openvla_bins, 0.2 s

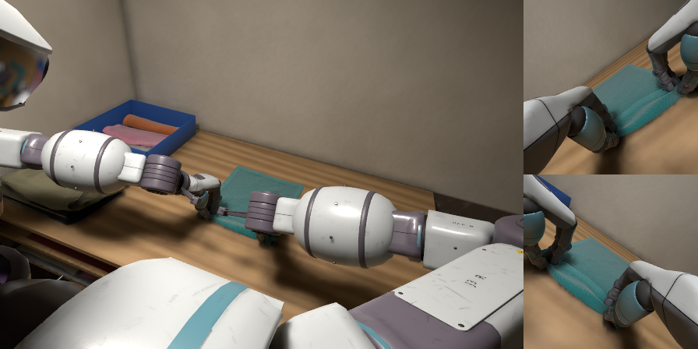R 3 167 893, -9 74 67, 29 -62 72, 3, tips 22 46 154, 30 69 155, 6 69 155. L -161 112 947, 0 76 65, -51 56 -65, 2, tips 22 -45 154, 30 -70 155, 6 -67 155. Base. Camera 683, 9 -81 -58

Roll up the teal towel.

128 126 128 125 128 128 0 129 132 128 128 126 128 128 126 128 128 127 129 126 127 129 0 128 126 127 128 132 128 128 130 128 128 128 128
